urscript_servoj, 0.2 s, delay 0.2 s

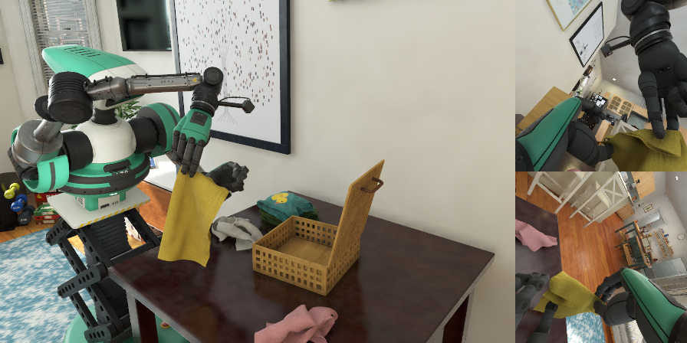R joints 146 -2 -114 63 102 -115 91, 547 -42 1063, -25 -23 -94, 65 -76 1, 1, tips 16 42 122, 23 58 125, 6 57 124, -10 42 56, -22 42 51. L joints 38 26 -41 124 -48 -47 128, 593 31 1013, 78 -62 -2, -53 -65 -54, 45, tips 15 -17 124, 24 -77 125, 7 -77 125, -10 -40 66, -21 -39 59. Torso joints 140. Camera 1264 -603 1352, -63 71 -32, 75 66 -3
servoj([2.5485, -0.0266, -1.9971, 1.1059, 1.7823, -2.0037, 1.5893]) # right
rq_move(252) # right
set_thumb([0.016, 0.042, 0.122]) # right
set_index([0.023, 0.058, 0.125]) # right
set_middle([0.006, 0.057, 0.124]) # right
set_ring([-0.010, 0.042, 0.056]) # right
set_little([-0.022, 0.042, 0.051]) # right
servoj([0.6697, 0.4462, -0.7135, 2.1593, -0.8451, -0.8242, 2.2396]) # left
rq_move(135) # left
set_thumb([0.015, -0.017, 0.124]) # left
set_index([0.024, -0.077, 0.125]) # left
set_middle([0.007, -0.077, 0.125]) # left
set_ring([-0.010, -0.040, 0.066]) # left
set_little([-0.021, -0.039, 0.059]) # left
set_torso([0.140])

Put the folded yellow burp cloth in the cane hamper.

rq_move(254) # right
set_thumb([0.017, 0.051, 0.119]) # right
set_index([0.022, 0.053, 0.122]) # right
set_middle([0.006, 0.052, 0.122]) # right
set_little([-0.021, 0.041, 0.051]) # right
servoj([0.6713, 0.4494, -0.7146, 2.1569, -0.8468, -0.8123, 2.2392]) # left
rq_move(138) # left
set_thumb([0.015, -0.018, 0.124]) # left
set_index([0.024, -0.075, 0.125]) # left
set_middle([0.007, -0.076, 0.125]) # left
